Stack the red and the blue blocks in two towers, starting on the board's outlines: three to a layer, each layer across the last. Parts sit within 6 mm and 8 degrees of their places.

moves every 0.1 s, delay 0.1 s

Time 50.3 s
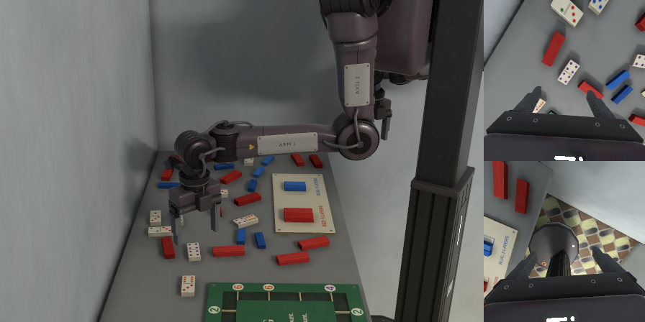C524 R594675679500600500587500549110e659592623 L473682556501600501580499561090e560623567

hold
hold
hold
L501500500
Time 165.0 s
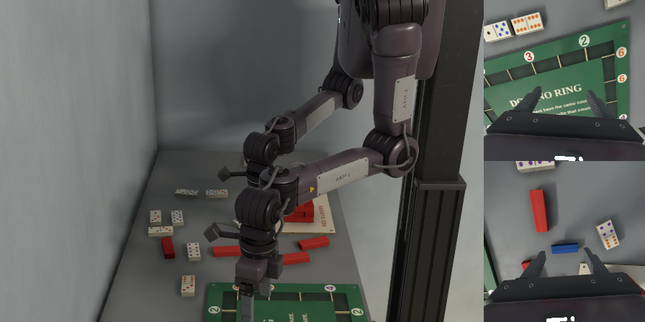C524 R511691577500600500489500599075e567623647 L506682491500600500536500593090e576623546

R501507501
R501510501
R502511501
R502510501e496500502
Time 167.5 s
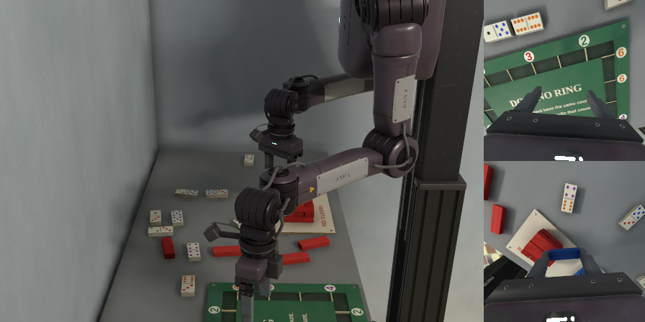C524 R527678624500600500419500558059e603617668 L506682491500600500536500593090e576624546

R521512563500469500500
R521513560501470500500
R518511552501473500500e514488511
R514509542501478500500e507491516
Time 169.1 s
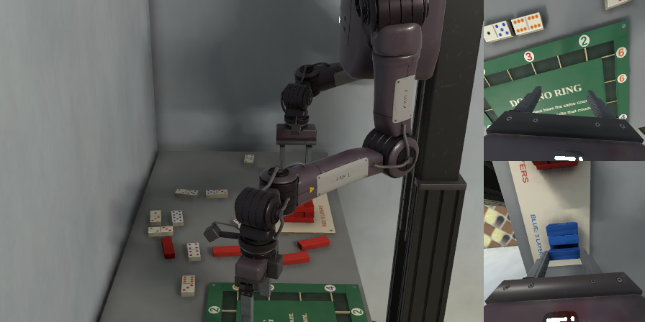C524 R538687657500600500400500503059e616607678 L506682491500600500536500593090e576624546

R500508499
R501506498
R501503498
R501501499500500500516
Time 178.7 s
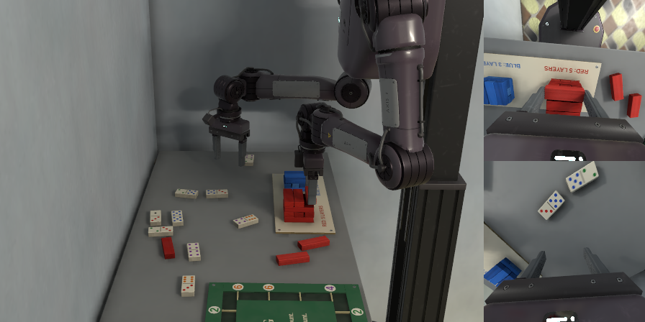C524 R491682662500600500418500557075e575624653 L544683609500600500497500400074e578622526

L500502500500500500516
hold
hold
hold
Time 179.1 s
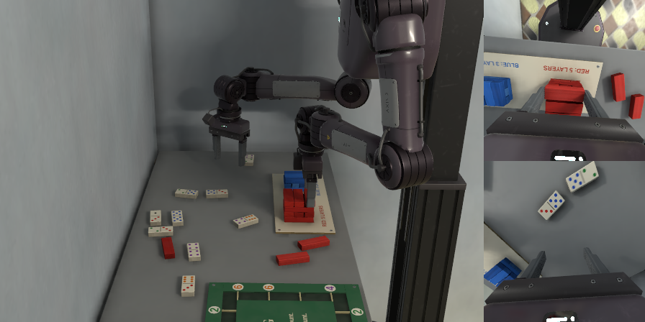C524 R491682662500600500418500557075e575624653 L543685609500600500497500400076e578622526

hold
hold
L501499499
L501496499
L500492499
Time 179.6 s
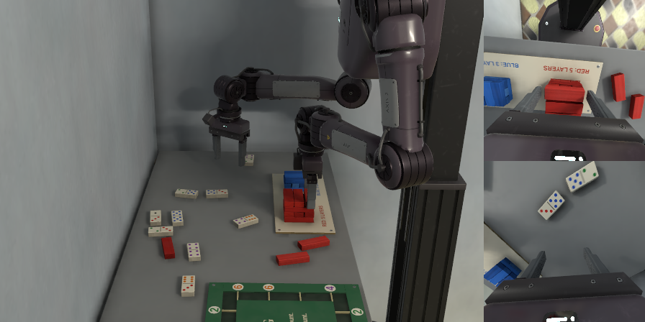C524 R491682662500600500418500557075e575624653 L543685609500600500497500400090e578622526

L495486497
L489483494
L476486488500498501500e510500508
L463491482500497501500e511500513
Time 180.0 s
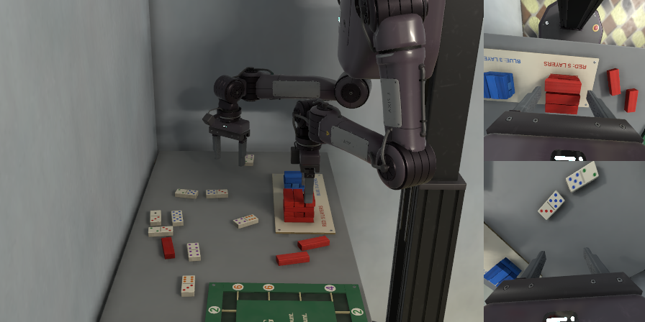C524 R491682662500600500418500557075e575624653 L541679607500600500497500400090e579621526

L455496478500496500500e508501517
L450499476500496500500e501503520
L448500475500496500500e494504522
L447499474500496500500
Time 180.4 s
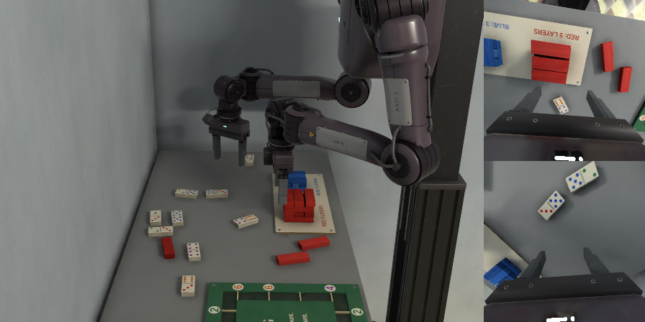C524 R491682662500600500418500557075e575624653 L518677597500600500504500400090e582623536

L447499474500496501500
L446499474499496501500
L446500474499496501500
L447502475500496501500
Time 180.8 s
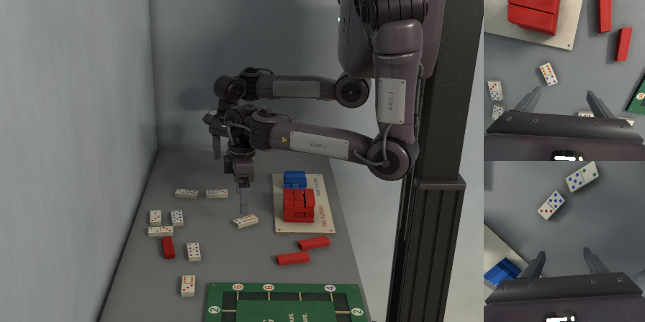C524 R491682662500600500418500557075e575624653 L493677586500600500510500401090e571624545

L448507475500496501500
L448513475500496501500
L450520476500496500500
L454523477500496501500
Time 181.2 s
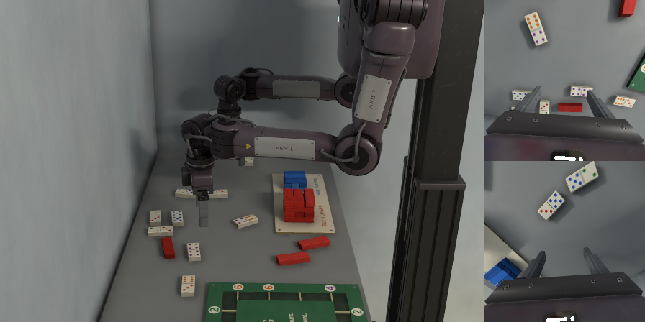C524 R491682662500600500418500557075e575624653 L473681577500600500515500401090e558622547

L466520482500497501500
L478514488499498501500
L490507494
L498501498
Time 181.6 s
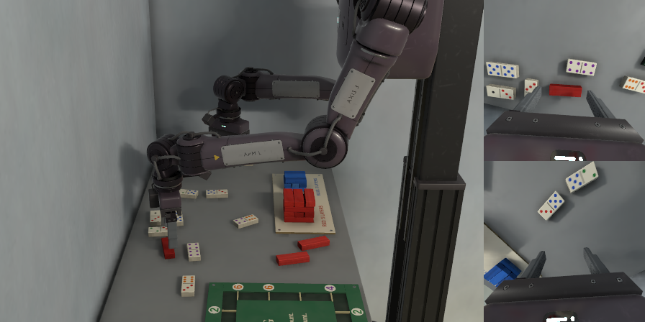C524 R491682662500600500418500557075e576624653 L456690569501600500520500402090e541618546

L500499499
hold
L501500499
hold
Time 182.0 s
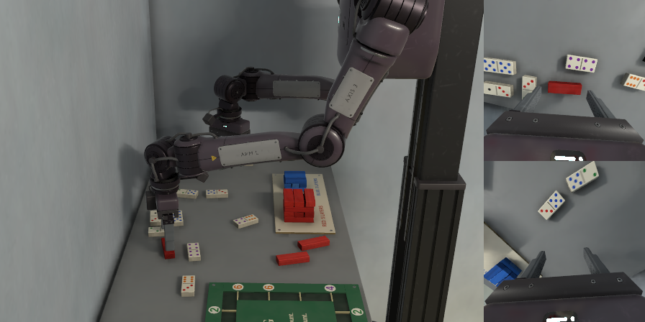C524 R491682662500600500418500557075e576624653 L455690569500600500520500402090e541618546

L501500500
L501502500
L501506499501499500500
L501510499
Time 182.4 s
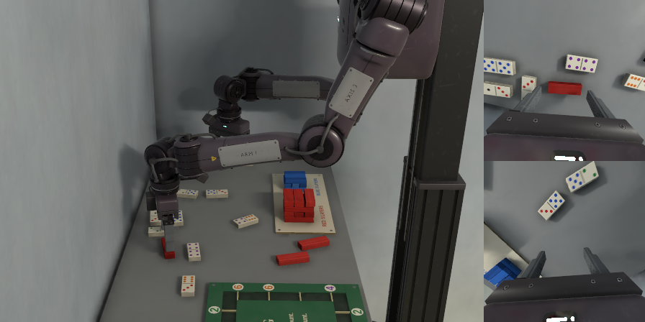C524 R491682662500600500418500557075e576624653 L456691569500600500520500402090e541618546

L500511499
L501510499
L501508500500500500483
L501505500
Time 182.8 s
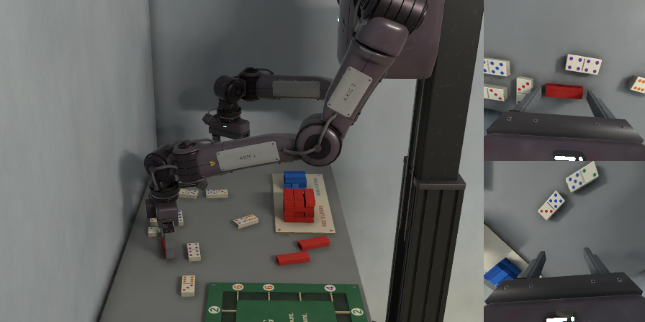C524 R491682662500600500418500557075e576624653 L455696568500600500521500402090e540617546

L501502500500500500460
L501500500500500501460
L501499500500500501490
L501499499500500500490
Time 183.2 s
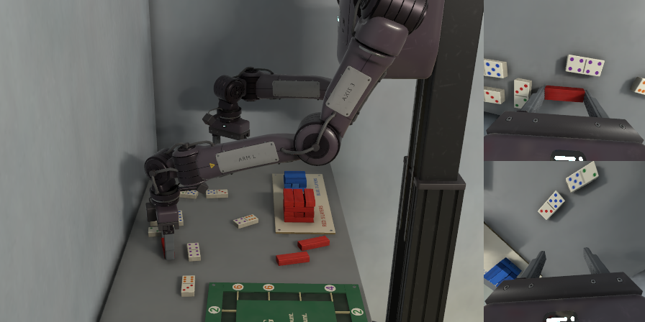C524 R491682662500600500418500557075e576624653 L455698569500600500521500402074e539617546

L501498499500500500490
L501494500
L502489500
L507481502500497500500
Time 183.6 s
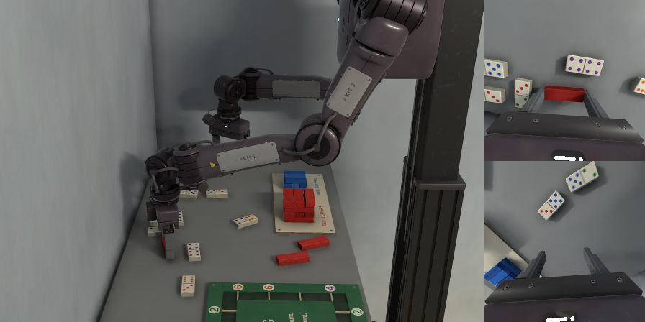C524 R491682662500600500418500557075e576624653 L455696568500600500521500402074e540617546

L514474506500494500500
L526476513500489500500
L538482519500483499500
L547487524500478499500
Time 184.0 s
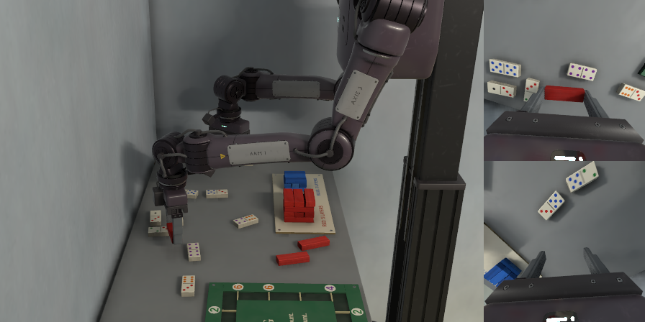C524 R491682662500600500418500557075e576624653 L464686572499600500534501406074e553621547

L552489527500475500500
L554491527500475500500
L554491527500475500500
L553491527500475499500
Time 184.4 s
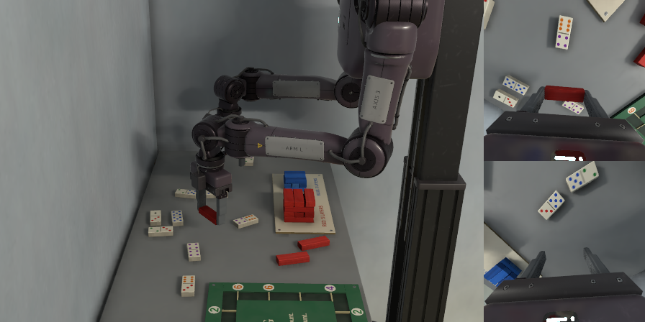C524 R491682662500600500418500557075e575624653 L484682583499600500563501422074e567624545

L553491526500475499500
L554492526500475500500
L554494527500475500500
L553496527500475499500
